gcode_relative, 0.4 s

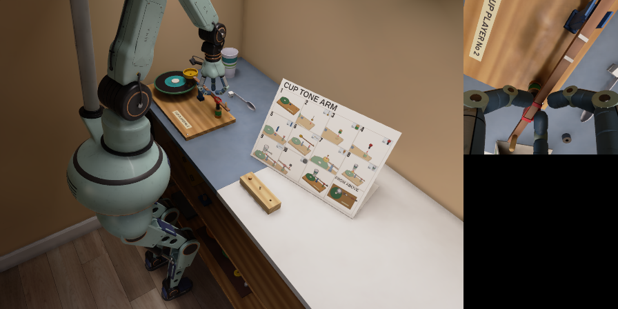R 345 113 936, 1 0 -100, 100 -1 1, 20, tips 0 -19 133, 15 9 132, -15 9 132. Base. Camera -255 -906 1716, 41 60 -69, 84 -54 3

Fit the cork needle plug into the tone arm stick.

G91 G1 X-0.3 Y-0.2 Z3.5 A0.0 B0.0 C0.0 S24.7
